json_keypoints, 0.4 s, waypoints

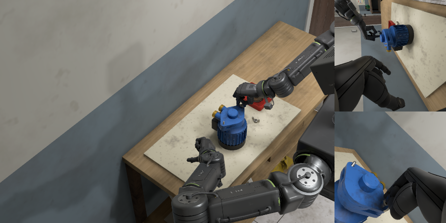R 485 -191 174, 31 7 -95, 93 20 32, 0, tips 18 37 67, 15 38 104, 5 36 63, -9 34 56, -19 33 50. L 479 112 204, 77 2 -63, -3 100 0, 40, tips 13 -3 105, 12 -75 106, 5 -36 62, -9 -34 55, -18 -33 50. Base. Camera -163 1045 1623, 43 -53 -73, -82 -58 -6
{"right": {"points": [447.2, -199.0, 287.5, 475.4, -193.1, 170.6, 494.0, -189.1, 177.0], "thumb": [18.0, 36.8, 67.5], "index": [14.8, 38.0, 103.8], "middle": [5.5, 36.4, 62.6], "ring": [-8.6, 34.0, 55.6], "little": [-18.8, 32.6, 49.9]}, "left": {"points": [386.3, 109.2, 279.8, 478.2, 141.9, 203.9, 480.2, 82.4, 204.1], "thumb": [12.6, -3.5, 104.6], "index": [12.5, -74.8, 105.7], "middle": [5.5, -36.5, 62.3], "ring": [-8.6, -34.2, 55.3], "little": [-18.2, -32.8, 50.1]}, "base": [0.0, 0.0, 0.000]}

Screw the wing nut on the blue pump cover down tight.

{"right": {"points": [474.8, -197.5, 313.0, 465.3, -199.9, 192.9, 484.9, -195.8, 193.0], "thumb": [18.7, 37.0, 68.2], "index": [13.5, 44.2, 105.6], "middle": [5.5, 36.4, 62.5], "ring": [-8.6, 34.0, 55.5]}, "left": {"points": [386.1, 108.4, 280.0, 478.0, 141.2, 204.1, 480.1, 81.6, 204.3], "thumb": [12.6, -4.3, 104.6], "index": [12.5, -75.1, 105.6], "middle": [5.5, -36.5, 62.4], "little": [-17.9, -32.8, 50.2]}, "base": [0.0, -0.1, 0.000]}
